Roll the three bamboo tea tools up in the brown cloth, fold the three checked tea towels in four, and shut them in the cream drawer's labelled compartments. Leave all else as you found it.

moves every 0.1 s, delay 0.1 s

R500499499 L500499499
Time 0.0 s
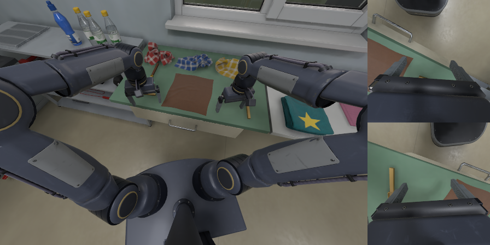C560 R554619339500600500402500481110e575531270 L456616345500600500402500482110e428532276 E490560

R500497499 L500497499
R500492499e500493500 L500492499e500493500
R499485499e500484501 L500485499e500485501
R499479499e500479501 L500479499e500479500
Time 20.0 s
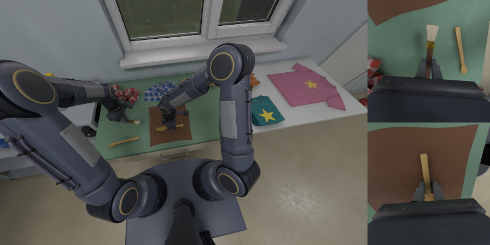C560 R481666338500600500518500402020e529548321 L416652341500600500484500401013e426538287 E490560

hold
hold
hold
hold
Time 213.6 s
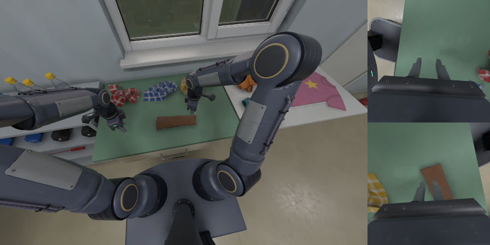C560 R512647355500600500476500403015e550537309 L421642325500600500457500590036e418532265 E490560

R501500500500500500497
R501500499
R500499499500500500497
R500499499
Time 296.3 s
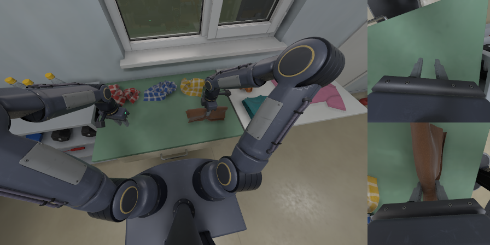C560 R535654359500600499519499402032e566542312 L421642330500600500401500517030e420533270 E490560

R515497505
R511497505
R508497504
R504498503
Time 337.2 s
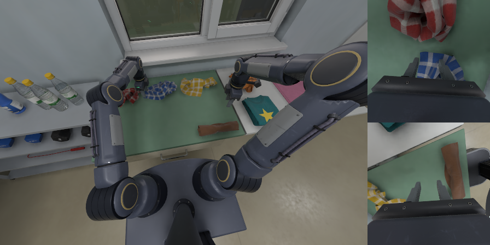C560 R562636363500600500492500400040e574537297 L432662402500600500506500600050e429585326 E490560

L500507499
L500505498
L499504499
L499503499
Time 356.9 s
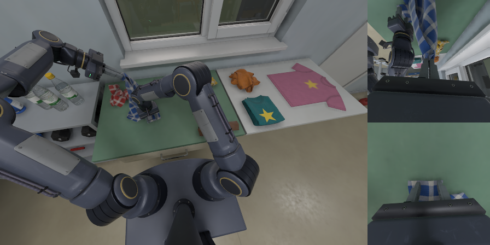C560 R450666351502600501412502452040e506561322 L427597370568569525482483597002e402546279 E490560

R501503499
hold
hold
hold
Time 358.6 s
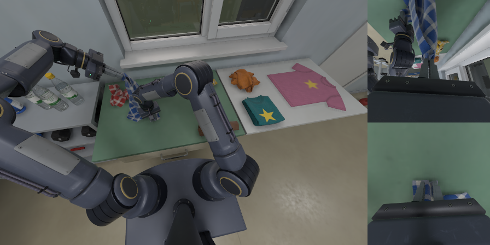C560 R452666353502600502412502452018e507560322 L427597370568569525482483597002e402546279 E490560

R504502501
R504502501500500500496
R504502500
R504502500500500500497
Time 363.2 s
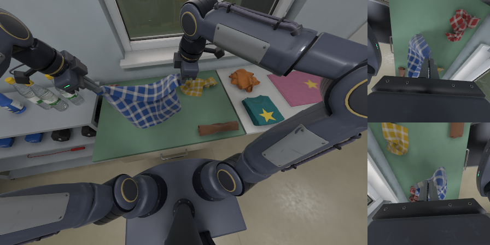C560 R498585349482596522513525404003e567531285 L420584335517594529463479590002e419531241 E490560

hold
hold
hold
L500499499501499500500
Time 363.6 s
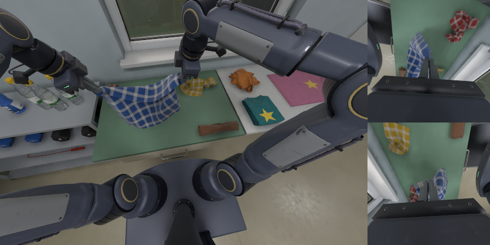C560 R498584349482596523514525404003e568531284 L420584335516595528463479591002e419531241 E490560

R501499498500499500500
hold
hold
hold
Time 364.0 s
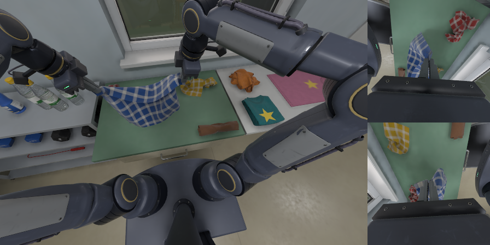C560 R499584349482596522515525404003e568531284 L419584335516594529462479590002e419530240 E490560

hold
L501499498
hold
hold
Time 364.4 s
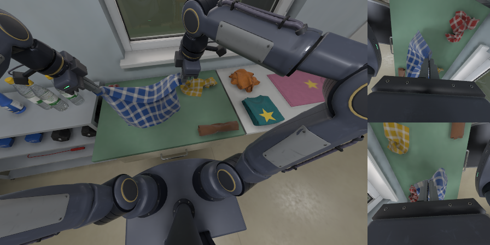C560 R499584349482596522514525404003e568531284 L420584335516594529462479590002e419530240 E490560

hold
hold
hold
hold
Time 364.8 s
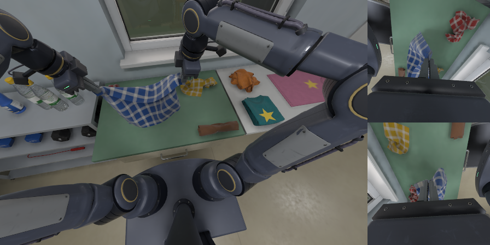C560 R499584349482596522514525404003e568531284 L420584335516594529462479590002e419530240 E490560

hold
hold
hold
hold
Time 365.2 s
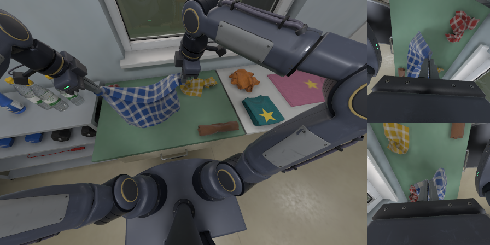C560 R499584349482596522514525404003e568531284 L420584335516594529462479590002e419530240 E490560

hold
hold
hold
R502498507502500499500 L502498507501500502500
R504497516503501498500 L504497515501500503500
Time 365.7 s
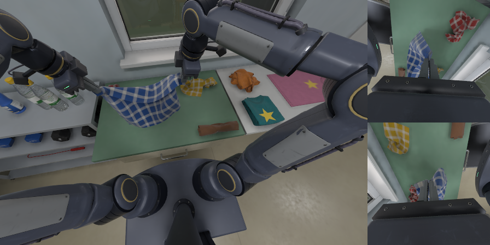C560 R499584350482596523514525404003e568531284 L420584335516594529462479590002e419530240 E490560

R506497523503501498500 L506496523502499505500
R508496528504501498500 L506495528503498506500
R508495530505500498500 L506495530504498505500
R506495531505500498500 L504496531504499504500
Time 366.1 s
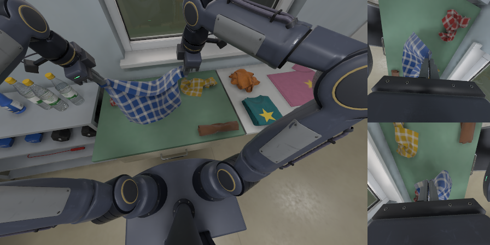C560 R501582361485595528514530405003e566531289 L422582346508594532463473589002e416531248 E490560

R503497529505501499500 L501497529504499503500
R501499528504501500500 L498498527503498502500
R500500528504500500500 L496500527503497501500
R499501528504500500500 L495502528504497500500
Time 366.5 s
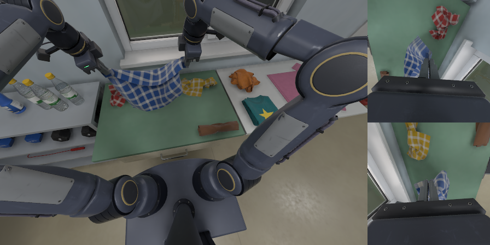C560 R502582374487593533514535407003e563532295 L422582359504593536462468587002e414533258 E490560

R498503527504500501500 L495503527504497499500
R498504527505500501500 L496503526504497499500
R499504523 L497504522504496499500
R499505517503500500500 L497505517503496499500
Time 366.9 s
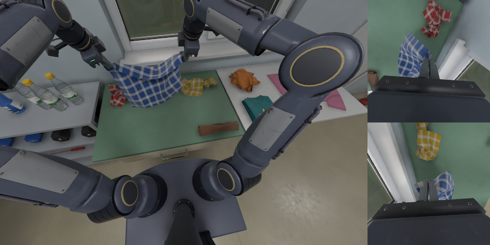C560 R501583386486591538513540409003e559535302 L419583371503591541458464583002e413535267 E490560

R499506510 L498506510502496499500
R500507503 L500508503501497499500
R501511497499500500500 L501511497499497498500
R502514493498500500500 L501514493498497498500
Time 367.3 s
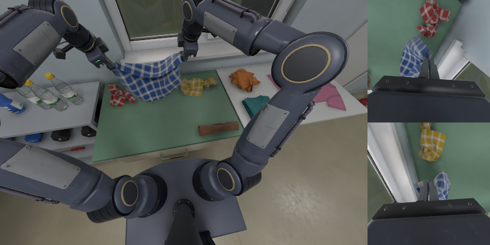C560 R501587390486591540513542410003e558536305 L419587375503590543453463580002e413536271 E490560

R502517491497499500500e505502503 L501516491497496498500
R502517489497499500500 L502517489496496498500
R502516488497500499500 L503516487496496499500
R502515484497501498500 L503516485496496500500
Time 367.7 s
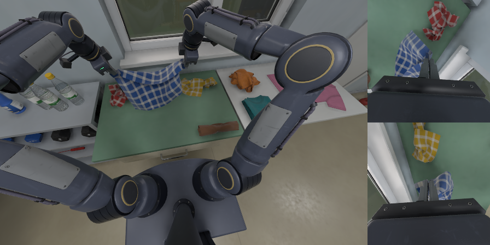C560 R501594386486592536514538408003e560536305 L419594371503592538447469579002e412536270 E490560

R504515481497501497500 L503515481496496501500
R504516478497501497500 L504516478496495502500
R504516476497501497500 L505516476496495503500
R505516475497501496500 L505516475495495502500
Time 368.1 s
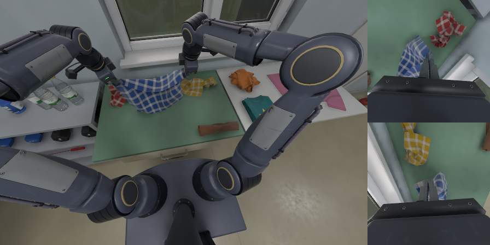C560 R503601378491594532514533407003e561535303 L421602363499594533442472577002e413535267 E490560

R505517475496500497500 L504516475496496501500
R505518475496500498500 L505518475496496501500
R505520476497500499500 L505520476496496500500
R504521477497500499500 L504521477497496499500
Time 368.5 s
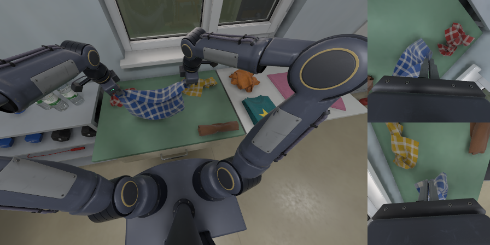C560 R505609368495596527514528405003e562534299 L423609353495596527438476575002e415533262 E490560

R504522478497500499500 L504522478497497499500
R504522478497500499500 L504522478497497499500
R505524477497500499500 L504523477497497499500
R505525477496500500500 L504524477497497498500
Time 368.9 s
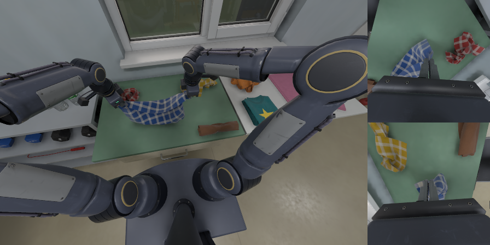C560 R506619359496597523515523404003e563533297 L424619343495597523434480573002e415533259 E490560

R504524478497500500500 L504525478497497498500
R504524479497500500500 L504525478497497499500
R504525478497500499500 L504525478497497499500
R504525478496500499500 L504524478497497499500
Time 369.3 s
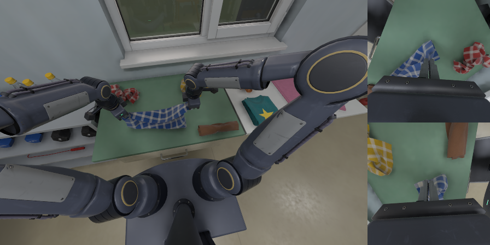C560 R508630349496598518514519403003e564533297 L426631334496598518431485571002e415532258 E490560

R504527477496500499500 L504527477497497499500
R504527477496500500500 L505528477496498499500
R504528477497500500500 L505528478496498499500
R504528478497500499500 L504527478496497499500
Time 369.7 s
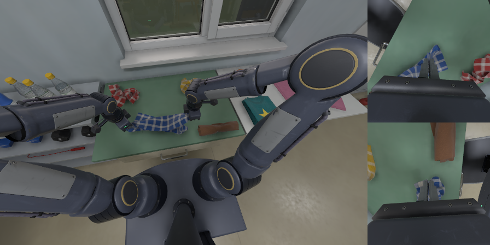C560 R510642340497599513514513402003e562534299 L428642325497599513428489569002e414533259 E490560

R504526479496499499500 L503525479497497499500
R504523480496499500500 L504524481497498499500
R503520483497500500500 L504520483497498499500
R503517485497500499500 L503517485497498499500
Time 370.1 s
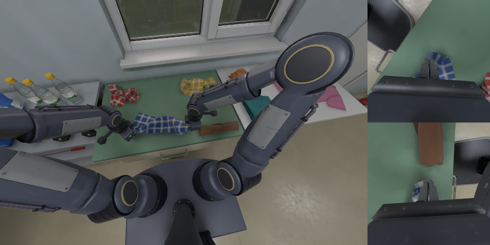C560 R512653331498600508515508401003e559536304 L429654316498600508425494566002e413534265 E490560

R503515486496500499500 L502515486497499499500
R503515486496500499500 L502515486496499499500
R502513488497500500500 L503513487496498500500
R502511489497500500500 L503511489497498500500
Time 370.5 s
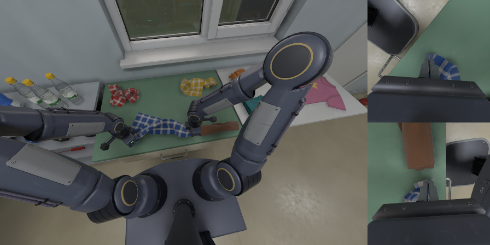C560 R513660326500600503515503401003e556537308 L430660311500600503424498565002e413536270 E490560

R502508491 L502508492498499500500
R501506494498500499500 L501506494
R501503496 L500503496
hold
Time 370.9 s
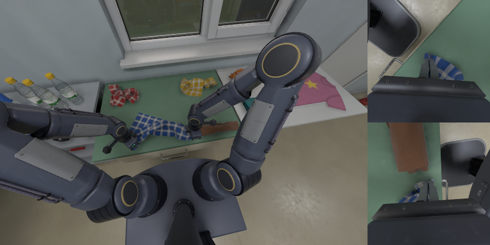C560 R513664323500600500515500401003e554539311 L431664308500600500423500564002e413537274 E490560

hold
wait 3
R499500500
hold
hold
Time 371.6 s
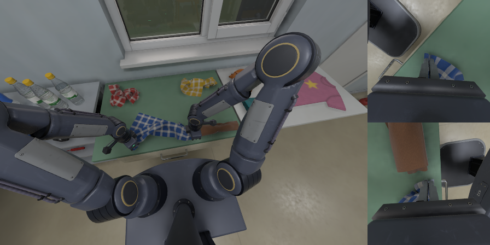C560 R513664323500600500515500401003e553539312 L431664308500600500423500564002e413537274 E490560

hold
R501500499500500501510
R501500499500500501506
hold
hold
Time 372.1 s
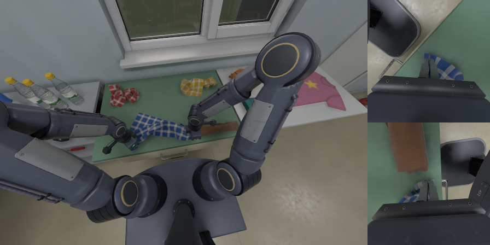C560 R513664323499600500515500401003e554539312 L431664308500600500423499564002e413537274 E490560

R500500499500500499497
hold
R500499499501500500505
hold
